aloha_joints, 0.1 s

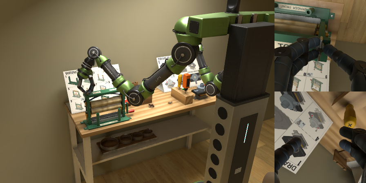R joints -9 22 126 -30 -94 -145, 604 -197 283, 37 2 -93, -74 61 -29, 60, tips 0 -39 145, 12 38 146, -12 38 147. L joints 40 36 99 -29 -107 -145, 480 617 241, 1 -5 -100, -2 100 -5, 5, tips 0 14 145, 12 -8 147, -12 -8 147. Torso joints 611. Base. Camera -866 990 840, 81 -43 -40, -46 -89 1
[0.700, 0.629, 1.732, -0.512, -1.868, -2.524, 0.04, 0.000, 0.014, 0.145, 0.012, -0.008, 0.147, -0.012, -0.008, 0.147, -0.159, 0.386, 2.196, -0.520, -1.648, -2.538, 0.48, 0.000, -0.039, 0.145, 0.012, 0.038, 0.146, -0.012, 0.038, 0.147, 0.611, 0.000, 0.000, 0.000]

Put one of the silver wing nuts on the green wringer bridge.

[0.698, 0.623, 1.729, -0.512, -1.860, -2.517, 0.00, 0.000, 0.005, 0.142, 0.012, -0.001, 0.144, -0.012, -0.001, 0.144, -0.159, 0.386, 2.196, -0.521, -1.648, -2.538, 0.48, 0.000, -0.040, 0.145, 0.012, 0.038, 0.146, -0.012, 0.038, 0.147, 0.612, 0.000, 0.000, 0.000]
